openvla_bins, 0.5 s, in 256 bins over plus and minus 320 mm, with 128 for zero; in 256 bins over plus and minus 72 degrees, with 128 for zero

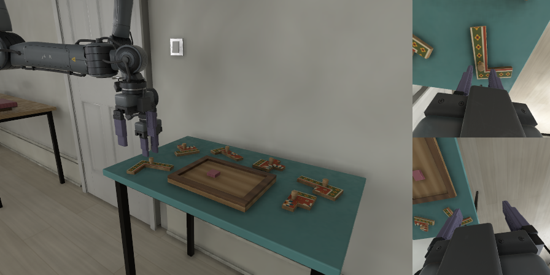R -192 -3 732, 0 95 31, -58 25 -77, 94. L -217 54 1010, 0 95 32, -58 26 -77, 38. Base. Camera 434, 0 -95 -32

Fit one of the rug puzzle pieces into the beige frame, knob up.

128 128 128 128 128 128 255 128 131 129 128 128 128 103 128 128 128
